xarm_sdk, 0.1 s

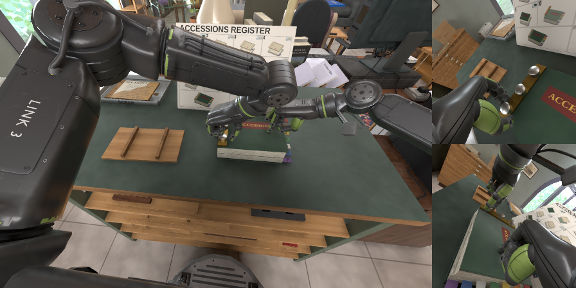R 496 -116 68, 7 35 -93, 19 91 36, 0, tips 21 44 80, 17 51 125, 6 44 75, -10 40 66, -20 34 61. L 447 26 82, 0 0 -100, -35 -94 0, 27, tips 15 -26 124, 24 -68 125, 6 -68 125, -10 -40 66, -22 -39 60. Base. Head 7 49. Camera 98 8 441, 65 8 -75, 12 -99 0
right.set_servo_cartesian([496.2, -115.7, 68.4, 159.1, 0.0, 168.1])
right.set_gripper_position(0)
right.move_thumb(21.1, 44.1, 80.2)
right.move_index(16.7, 50.8, 125.4)
right.move_middle(6.0, 43.6, 74.6)
right.move_ring(-10.3, 39.9, 65.9)
right.move_little(-20.5, 34.3, 60.8)
left.set_servo_cartesian([447.4, 25.9, 81.5, -180.0, 0.2, -20.4])
left.set_gripper_position(242)
left.move_thumb(15.1, -25.5, 124.1)
left.move_index(23.9, -67.5, 124.9)
left.move_middle(6.0, -68.2, 125.2)
left.move_ring(-10.0, -39.9, 66.2)
left.move_little(-21.7, -39.1, 59.6)
base.move(0.0, 0.0, 0.0)
head.move(6.9, 48.8)

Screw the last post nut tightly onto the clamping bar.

right.set_servo_cartesian([494.8, -116.8, 58.0, 160.1, -0.3, 168.3])
right.move_thumb(21.0, 43.9, 79.9)
right.move_index(17.0, 47.8, 124.8)
right.move_middle(5.8, 43.1, 74.0)
right.move_ring(-10.1, 40.1, 66.3)
right.move_little(-20.2, 34.2, 60.8)
left.set_servo_cartesian([447.9, 25.8, 80.2, -180.0, 0.2, -20.5])
left.set_gripper_position(244)
left.move_thumb(15.2, -25.3, 124.1)
left.move_index(23.8, -66.7, 124.9)
left.move_middle(6.0, -68.5, 125.1)
left.move_ring(-10.0, -39.9, 65.9)
left.move_little(-21.5, -39.2, 59.6)
base.move(0.0, 0.1, 0.0)
